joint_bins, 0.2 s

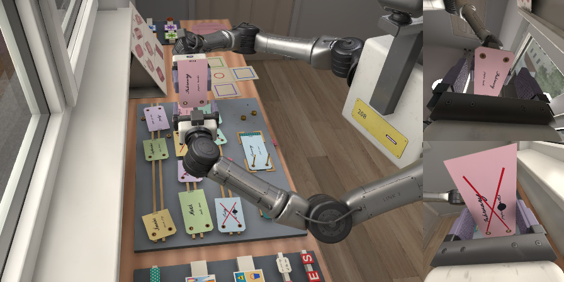R joints 73 59 -59 97 -32 46 -59, 570 -224 340, 26 96 -9, 97 -26 -3, 75. L joints 65 -4 -46 60 127 -61 -67, 580 -181 290, -26 -96 9, 96 -27 -2, 88. Torso joints 297. Base. Camera 862 577 894, -30 -68 -66, -92 38 3

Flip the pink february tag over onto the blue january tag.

128 128 128 128 128 128 128 190 129 126 128 126 127 129 128 240 128 128 128 128
